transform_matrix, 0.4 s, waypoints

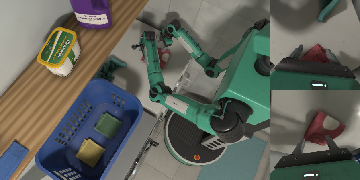R 571 -248 86, 22 20 -95, -68 73 0, 73. L 643 -103 108, 13 11 -99, 68 -73 1, 86. Base. Camera 293 577 1403, 19 -31 -93, -87 -49 -2
right matrix: -0.697 -0.682 0.221 0.571 -0.652 0.732 0.201 -0.248 -0.299 -0.004 -0.954 0.086; gripper: 0.073
left matrix: 0.717 0.684 0.135 0.643 0.676 -0.730 0.107 -0.103 0.171 0.014 -0.985 0.108; gripper: 0.086
base: 0.000 0.000 0.000

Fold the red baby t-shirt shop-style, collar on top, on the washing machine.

right matrix: -0.798 -0.530 0.287 0.552 -0.505 0.848 0.164 -0.241 -0.330 -0.014 -0.944 0.083
left matrix: 0.822 0.535 0.193 0.645 0.527 -0.844 0.096 -0.113 0.215 0.023 -0.976 0.104; gripper: 0.092
